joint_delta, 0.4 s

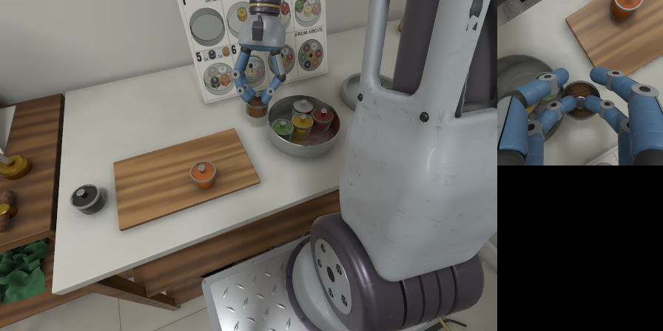R joints 8 20 112 10 73 -73, 696 -14 131, -38 23 -90, 51 86 0, 23, tips 18 -20 146, 18 19 147, -18 12 145, -18 -12 145. Torso joints 332. Camera 304 163 472, 53 -21 -82, -37 -93 0

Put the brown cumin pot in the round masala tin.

R580525473460509440499t500500500i500500500m500483492r500516492
